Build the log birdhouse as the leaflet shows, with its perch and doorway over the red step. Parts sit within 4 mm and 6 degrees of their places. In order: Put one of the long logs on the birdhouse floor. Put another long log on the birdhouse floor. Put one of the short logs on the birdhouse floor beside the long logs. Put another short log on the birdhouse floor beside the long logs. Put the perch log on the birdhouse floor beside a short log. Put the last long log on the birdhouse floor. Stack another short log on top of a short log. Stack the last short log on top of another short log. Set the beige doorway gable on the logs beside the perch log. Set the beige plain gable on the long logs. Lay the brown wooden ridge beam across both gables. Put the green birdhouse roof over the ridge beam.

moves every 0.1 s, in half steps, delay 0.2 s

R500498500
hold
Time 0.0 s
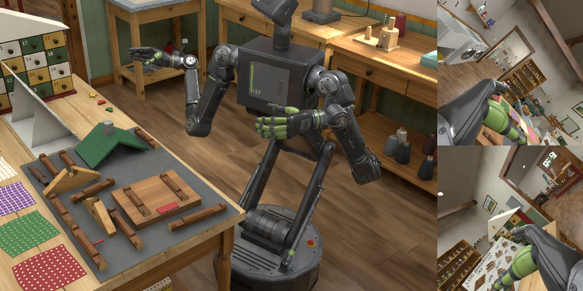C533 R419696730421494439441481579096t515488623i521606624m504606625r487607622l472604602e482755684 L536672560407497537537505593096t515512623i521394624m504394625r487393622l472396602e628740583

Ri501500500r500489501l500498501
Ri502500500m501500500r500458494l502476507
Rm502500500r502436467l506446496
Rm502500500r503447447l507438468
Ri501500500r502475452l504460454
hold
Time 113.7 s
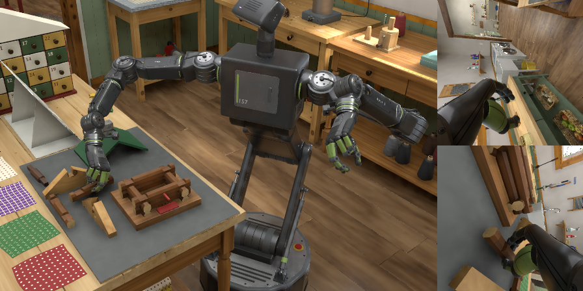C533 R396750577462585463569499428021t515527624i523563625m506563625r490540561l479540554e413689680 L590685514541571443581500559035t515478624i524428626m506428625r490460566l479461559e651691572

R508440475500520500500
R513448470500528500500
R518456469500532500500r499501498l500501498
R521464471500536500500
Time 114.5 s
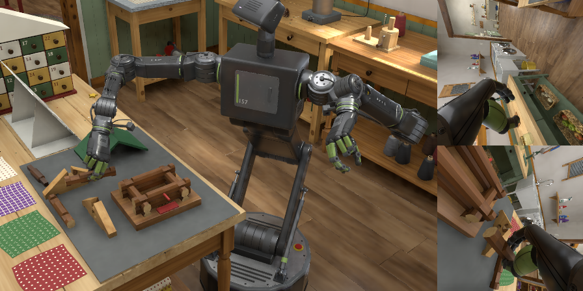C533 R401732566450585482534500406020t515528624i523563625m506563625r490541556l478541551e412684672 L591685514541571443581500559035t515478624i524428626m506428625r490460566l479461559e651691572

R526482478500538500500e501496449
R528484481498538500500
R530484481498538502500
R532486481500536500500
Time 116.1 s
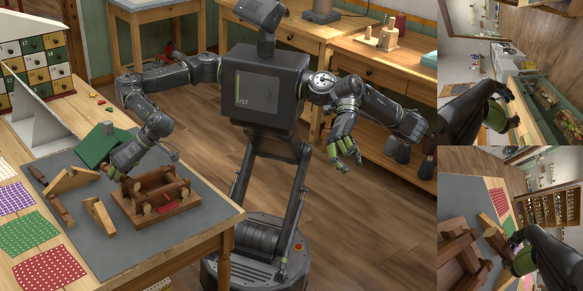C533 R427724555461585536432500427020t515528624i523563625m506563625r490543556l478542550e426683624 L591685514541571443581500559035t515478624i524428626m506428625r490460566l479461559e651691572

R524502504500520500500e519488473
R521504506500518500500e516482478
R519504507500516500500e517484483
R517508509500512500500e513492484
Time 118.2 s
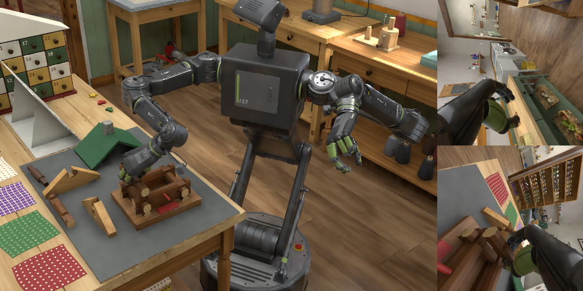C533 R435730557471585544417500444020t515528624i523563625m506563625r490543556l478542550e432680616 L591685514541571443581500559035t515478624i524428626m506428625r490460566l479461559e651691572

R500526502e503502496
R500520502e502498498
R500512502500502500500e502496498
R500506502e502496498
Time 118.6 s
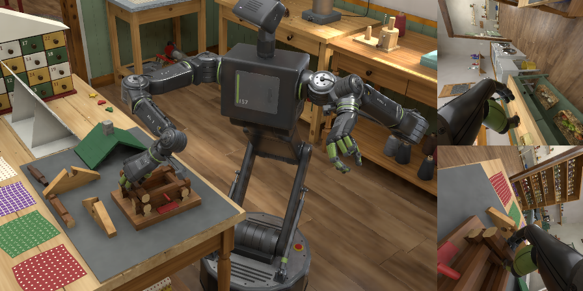C533 R435736556471586542418500443020t515528624i523563625m506563625r490543556l478542550e432680616 L591685514541571443581500559035t515478624i524428626m506428625r490460566l479461559e651691571

R500504502
R497502504
hold
hold
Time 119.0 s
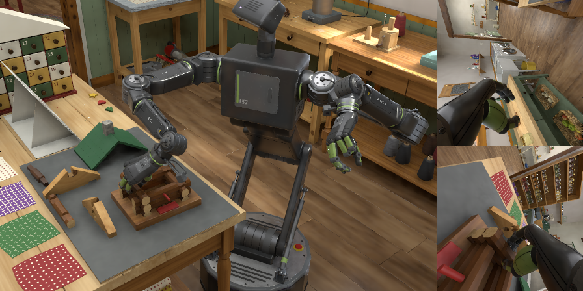C533 R435737556471586542417500444020t515528624i523563625m506563625r490543556l478542550e432680616 L591685514541571443581500559035t515478624i524428626m506428625r490460566l479461559e651691572

R500498502
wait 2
Rt501513497i499493498m500494498
Rt499500500i500499500m500499500
Rt500498500i500502500m500502500
Rt500496500i500504500m500504500
Rt500495500i500509500m500508500r500499502l500499501
Rr500497503l501498505
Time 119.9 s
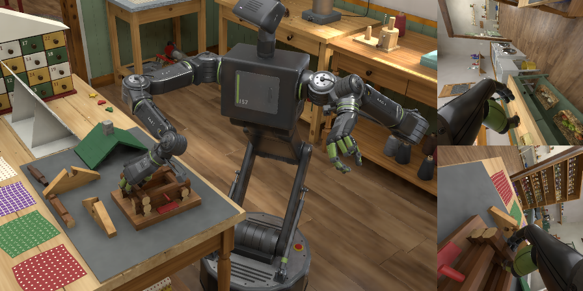C533 R435737556471586542417500444025t515525625i523564626m506564625r490543556l478542550e432680616 L591685514541571443581500559035t515478624i524428626m506428625r490460566l479461559e651691572

Rt500498500i500504500r500498506l500498504
Rt500501500m500501500r500499504l501498504
R500490502r500500503l500499504
R497472504r500500502
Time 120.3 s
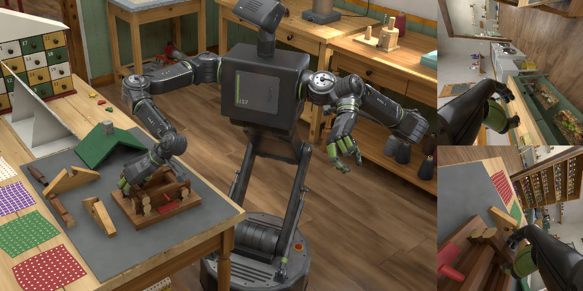C533 R435737556471586542417500444036t515521625i523572626m506572625r490540560l478540554e432680616 L591685514541571443581500559035t515478624i524428626m506428625r490460566l479461559e651691572

R489458502498500500500i501500500r500500502l500500503
R476452500496498501500r500500502
R458462499496496501500r500500502l501500502
R436476497493496503500r500500502
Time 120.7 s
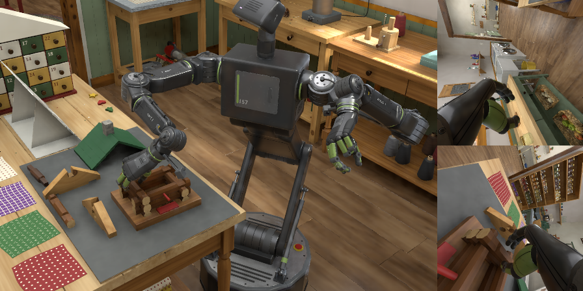C533 R433731556471586541417499444034t515522625i524571626m506571625r490540563l478539558e431676618 L591685514541571443581500559035t515478624i524428626m506428625r490460566l479461559e651691572

R415494497491496505500r500500502e476496532
R403506495489494504500e476498534
R401516495489492504500
R403522495489492504500
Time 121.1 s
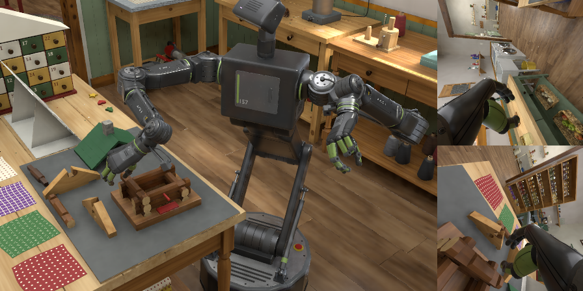C533 R418727555468588536419494441034t515522625i524571626m506571625r490540566l479539560e426675625 L591685514541571443581500559035t515478624i524428626m506428625r490460566l479461559e651691572

R409526496491494505500
R415528497491494505500
R423528497491494503500
R432528496491494503500
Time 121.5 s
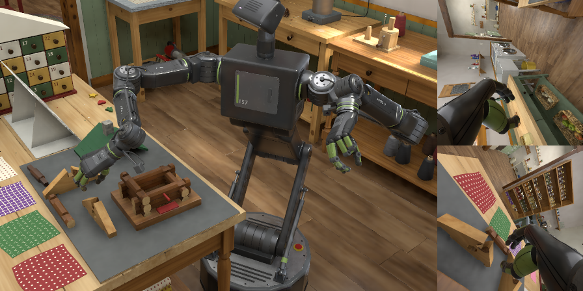C533 R397733552464589528422488438034t515522625i524571626m506571625r490540566l479539560e422679630 L591685514541571443581500559035t515478624i524428626m506428625r490460566l479461559e651691571

R441526498491496503500
R447526499491496503500e498512502
R456524498493496503500
R464524498
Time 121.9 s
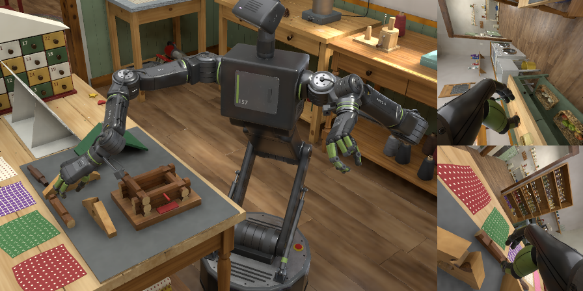C533 R383739551462590522425484436034t515522625i524571626m506571625r490540566l479539560e421683632 L591685514541571443581500559035t515478624i524428626m506428625r490460566l479461559e651691572

R476526500496498501500
R486524500
R493518503
hold
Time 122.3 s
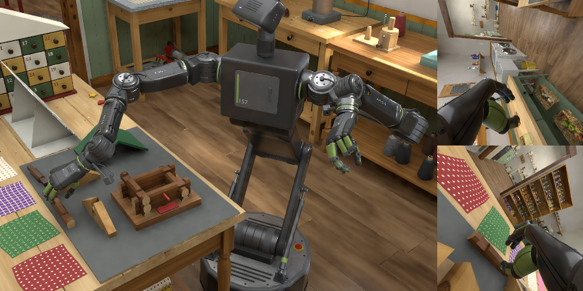C533 R375745550461590519426481435034t515522625i524571626m506571625r490540566l479539560e421686631 L591685514541571443581500559035t515478624i524428626m506428625r490460566l479461559e651691572

hold
hold
R500498502
hold
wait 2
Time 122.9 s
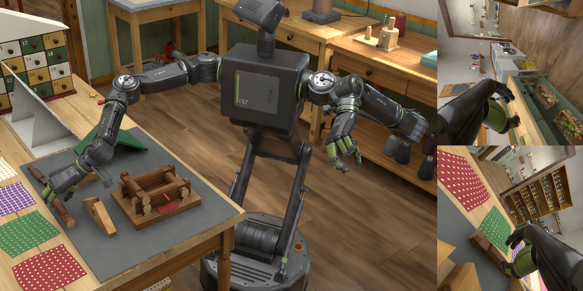C533 R375747550461590518426481435034t515522625i524571626m506571625r490540566l479539560e422687631 L591685514541571443581500559035t515478624i524428626m506428625r490460566l479461559e651691572

hold
R502498500
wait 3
R504504501
R506514501500498500500
R504530501
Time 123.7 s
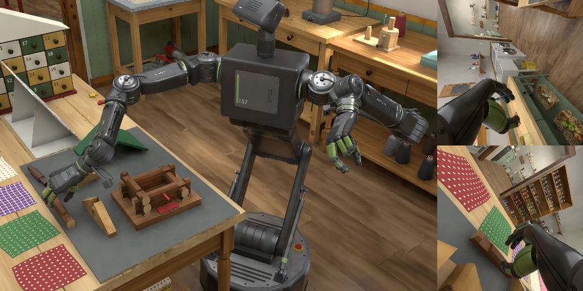C533 R375747550461590518426481435034t515522625i524571626m506571625r490540566l479539560e422687631 L591685514541571443581500559035t515478624i524428626m506428625r490460566l479461559e651691572

R502540502
R502534502
R500520502
R500508502
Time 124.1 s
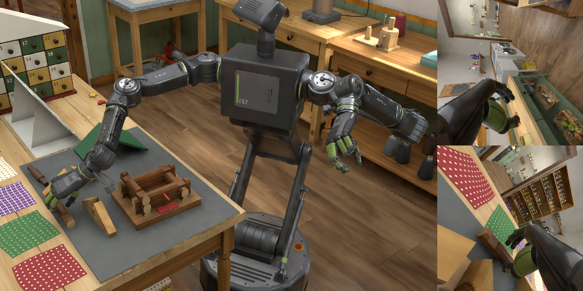C533 R376754550461590518427481435034t515522625i524571626m506571625r490540566l479539560e423691630 L591685514541571443581500559035t515478624i524428626m506428625r490460566l479461559e651691572

hold
R502498502
Rt501500500
Rt501505500i500494500m500495500
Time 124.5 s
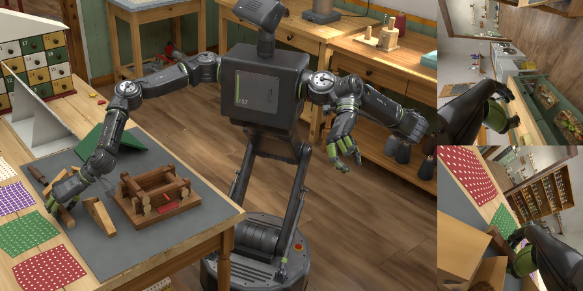C533 R376756550461590518427481435034t514523624i524571626m506571625r490540566l479539560e423692630 L591685514541571443581500559035t515478624i524428626m506428625r490460566l479461559e651691572

hold
Rt501505500i500494500m500495500
Rt500505500i500493500m500495500
Rt500500499i500498500m500495500
Rt500505499i499496499m500498499
